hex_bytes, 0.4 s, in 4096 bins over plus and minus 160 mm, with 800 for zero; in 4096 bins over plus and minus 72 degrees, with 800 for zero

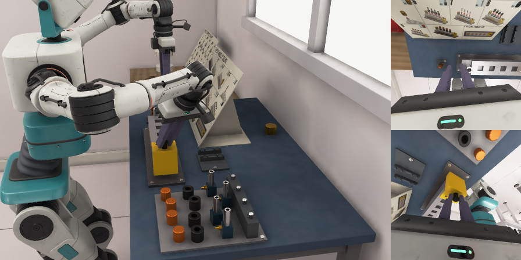R -94 506 997, -38 86 33, -79 -11 -60, 21. L -114 438 1369, 0 100 0, 32 0 -95, 26. Base. Camera 627, 0 43 90, 100 1 0

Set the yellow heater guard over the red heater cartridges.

85C7EC8A08037FA7FEFFF800800800800800800CB3800800800
